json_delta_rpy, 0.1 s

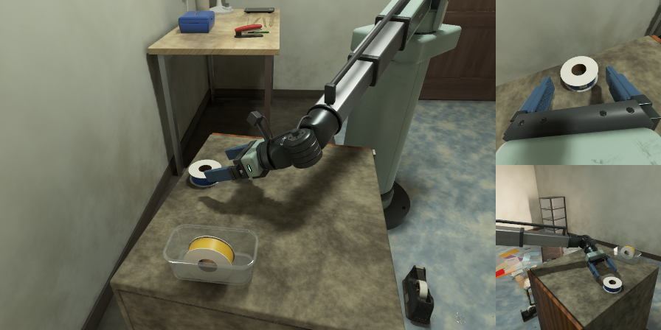R 96 -946 54, -82 -39 -42, -43 90 0, 94. Camera 640 -1311 484, -64 53 -55, 64 76 -2

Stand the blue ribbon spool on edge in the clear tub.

{"arm": {"position": {"x": -1.8, "y": -0.6, "z": -4.0}}}
